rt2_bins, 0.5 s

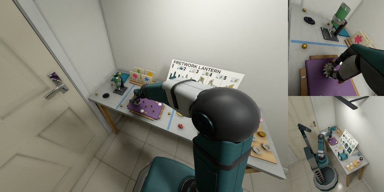R 402 443 44, -6 6 -100, 72 70 0, 5, tips 16 32 124, 16 60 126, 7 45 63. Base. Head 25 49. Camera 11 206 622, 59 28 -76, 42 -91 0

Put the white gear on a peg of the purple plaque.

0 128 128 122 128 128 128 255 128 128 128 128 128 128 128 128 128 128 128 128 128 128
